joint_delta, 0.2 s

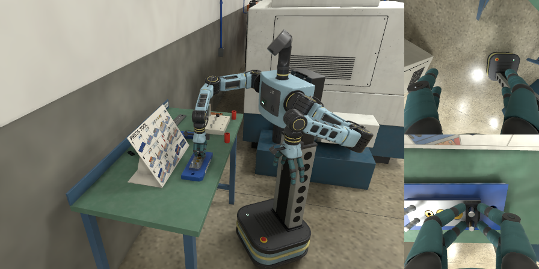R joints 89 13 -104 75 -87 75 4, 509 -19 917, 1 1 -100, -53 -85 -1, 18, tips 19 -17 131, 19 17 131, -19 17 131, -19 -17 130. L joints 119 109 -98 119 -89 112 -79, 299 481 1080, 0 0 -100, 0 -100 0, 112, tips 19 66 131, 19 -66 131, -19 -66 131, -19 66 131. Torso joints 733. Base. Camera 882 1248 1738, -26 -84 -47, -95 31 -3

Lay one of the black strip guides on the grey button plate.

R504502503502502504499506t500496500i500504500m500504500r500496500 B500500500
